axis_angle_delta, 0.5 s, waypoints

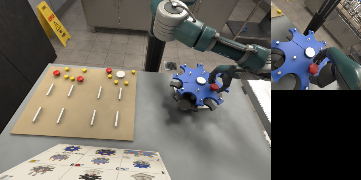R 516 70 159, 9 0 -100, -100 5 -9, 39, tips 14 19 124, 23 73 125, 6 73 125, -10 40 66, -22 39 60. Base. Camera 808 -357 611, -58 13 -81, 17 98 4

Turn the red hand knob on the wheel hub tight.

position: 0.1 -0.2 -0.1; rotation: -0.80 -0.60 -0.09 0.3; gripper: 3.0; thumb: 0.1 0.5 0.0; index: 0.0 -0.4 0.0; middle: 0.0 -0.4 0.0; ring: 0.0 0.0 0.0; little: 0.0 0.0 -0.1
base: 0.0 0.0 0.0
